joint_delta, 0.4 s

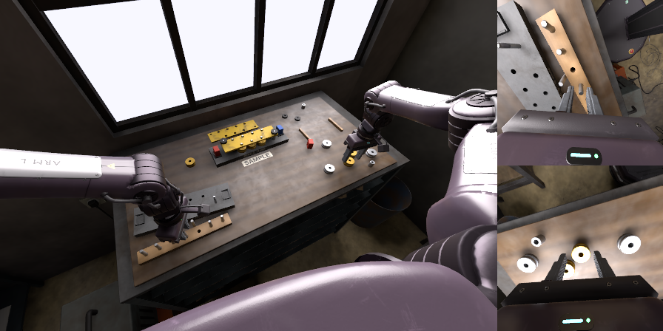R joints 90 60 -124 51 -62 21 89, 485 -586 48, 0 0 -100, 5 100 0, 52. L joints 107 21 -131 113 -52 2 -116, 391 89 69, 0 0 -100, -92 40 0, 23. Torso joints 837. Base. Camera 129 -27 661, 58 -20 -79, -32 -95 0

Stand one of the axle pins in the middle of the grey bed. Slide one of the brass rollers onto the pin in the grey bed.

R460486508479530507508500 L491497496495506493498500 B500500500
